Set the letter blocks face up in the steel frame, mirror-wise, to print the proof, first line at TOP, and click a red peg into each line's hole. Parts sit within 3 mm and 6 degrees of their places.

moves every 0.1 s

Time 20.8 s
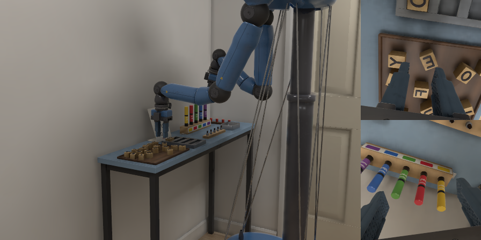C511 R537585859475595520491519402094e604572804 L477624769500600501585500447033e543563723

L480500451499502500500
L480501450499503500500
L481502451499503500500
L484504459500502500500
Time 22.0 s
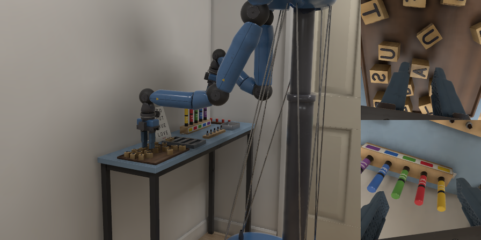C511 R537585859475595520491519402094e604572804 L463628734500600500581500442033e540564712

L500507502500497500500
L500511502
L500512501
L500507500
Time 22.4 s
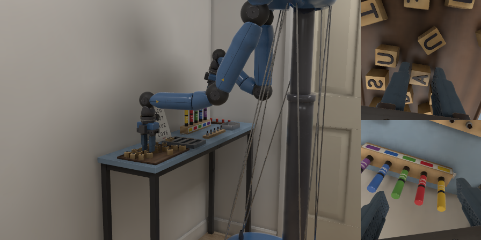C511 R537585859475595520491519402094e604572804 L463633735500600500583500444033e540564713

hold
hold
L500499500500500500467
hold
L500500500
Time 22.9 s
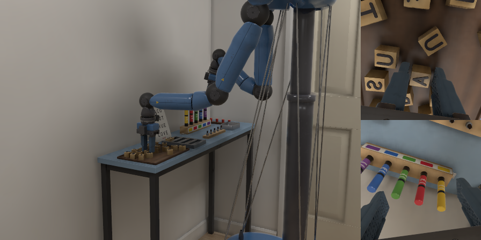C511 R537585859475595520491519402094e604572804 L463633735500600500583500444027e539564713

hold
hold
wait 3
L500490500
L501479501
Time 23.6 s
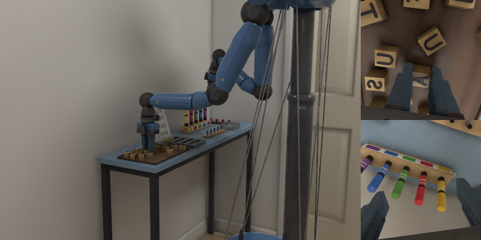C511 R537585859475595520491519402094e604572804 L463631735500600500583500444025e540564713

L502477505
L505480510
L509484521500499500500
L514488532
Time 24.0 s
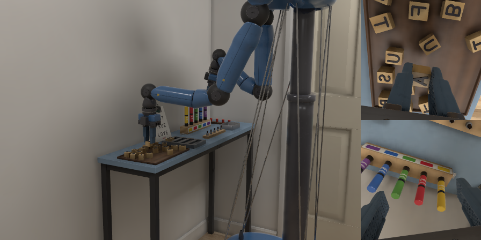C511 R537585859475595520491519402094e604572804 L465623738500600500583500444025e541564714

L518492543500498499500
L521495550
L523498554500498500500
L523500554
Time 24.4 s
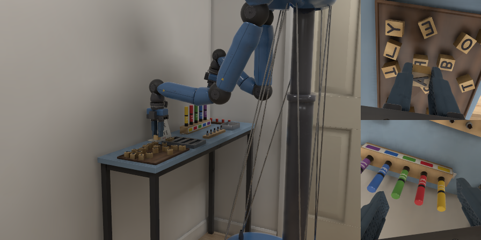C511 R537585859475595520491519402094e604572804 L474620761500600499584500447025e543564721

L523500554501498500500
L523499553
L522500553501498500500
L521501552
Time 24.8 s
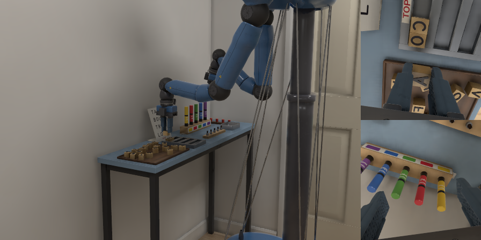C511 R537585859475595520491519402094e604572804 L484620785500600500586500449025e543561731

L519504545500499500500
L515506535500499500500
L510508522
L505509511
